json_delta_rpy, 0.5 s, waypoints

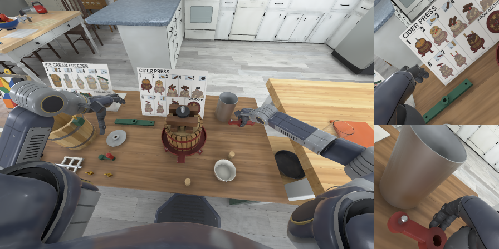R 580 -278 67, 0 0 -100, 100 -3 0, 32, tips 15 22 124, 23 69 125, 6 71 126, -10 40 59, -21 39 53. L 402 335 264, 0 0 -100, -100 9 0, 96, tips 15 34 109, 21 -126 109, 4 -128 111, -13 -128 107, -30 -122 87. Base. Head 5 54. Camera 106 6 671, 58 5 -81, 9 -100 0

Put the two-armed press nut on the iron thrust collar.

{"right": {"position": {"x": -22.8, "y": 58.4, "z": 104.5}, "rotation": {"roll": -0.1, "pitch": -0.1, "yaw": 7.9}, "grip": 0.18, "thumb": {"thumb_x": 1.9, "thumb_y": 19.6, "thumb_z": -5.1}, "index": {"index_x": -1.0, "index_y": -8.2, "index_z": -2.2}, "middle": {"middle_x": -0.9, "middle_y": -12.0, "middle_z": -4.0}, "ring": {"ring_x": -1.0, "ring_y": 1.3, "ring_z": -2.5}, "little": {"little_x": -0.1, "little_y": 1.5, "little_z": -1.6}}, "left": {"position": {"x": -0.4, "y": 0.2, "z": 0.1}, "thumb": {"thumb_x": 0.5, "thumb_y": 0.6, "thumb_z": -0.8}, "index": {"index_x": -0.1, "index_y": 0.0, "index_z": -0.1}, "ring": {"ring_x": 0.1, "ring_y": -0.1, "ring_z": 0.2}, "little": {"little_x": -0.1, "little_y": -0.7, "little_z": -0.4}}, "base": {"forward": 0.0, "left": 0.2, "turn_left": 0.0}, "head": {"pan": -0.1, "tilt": 0.0}}
